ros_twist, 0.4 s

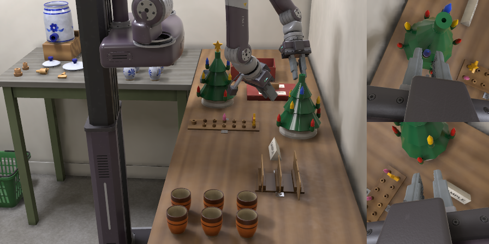R 429 -175 184, 52 37 -77, 58 -81 0, 20. L 558 -25 192, 7 -60 -80, -99 -12 0, 20. Base. Camera 152 -1692 805, 0 91 -42, 100 -1 -3

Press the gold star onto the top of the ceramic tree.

right_twist: {linear: {x: 0.000, y: 0.001, z: 0.000}, angular: {x: 0.00, y: 0.00, z: 0.00}}
right_gripper: {position: 0.020}
left_twist: {linear: {x: -0.141, y: 0.029, z: -0.010}, angular: {x: -0.05, y: 0.01, z: -0.17}}
left_gripper: {position: 0.024}
cmd_vel: {linear: {x: 0.000, y: 0.000}, angular: {z: 0.000}}
